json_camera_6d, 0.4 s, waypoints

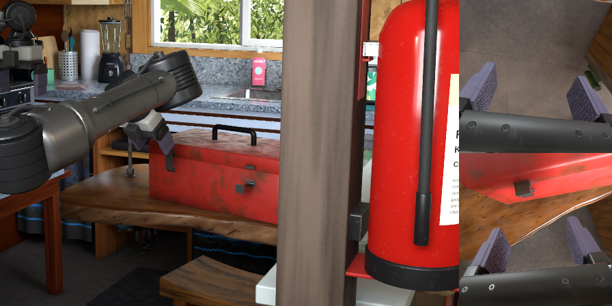R -184 -22 1869, 31 70 64, 83 13 -55, 76. L -500 -155 1840, -1 98 22, 93 9 -35, 94. Camera 1506, 1 -98 -22
{"right": {"position": [-0.184, -0.022, 1.869], "rotation": [0.469, -0.701, 0.537, 0.826, 0.133, -0.548], "gripper": 0.076}, "left": {"position": [-0.500, -0.155, 1.840], "rotation": [0.360, -0.198, 0.912, 0.933, 0.091, -0.348], "gripper": 0.094}}

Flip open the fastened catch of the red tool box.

{"right": {"position": [-0.176, -0.011, 1.900], "rotation": [0.464, -0.702, 0.541, 0.831, 0.132, -0.541], "gripper": 0.035}, "left": {"position": [-0.500, -0.155, 1.840], "rotation": [0.360, -0.198, 0.912, 0.933, 0.090, -0.348], "gripper": 0.094}}
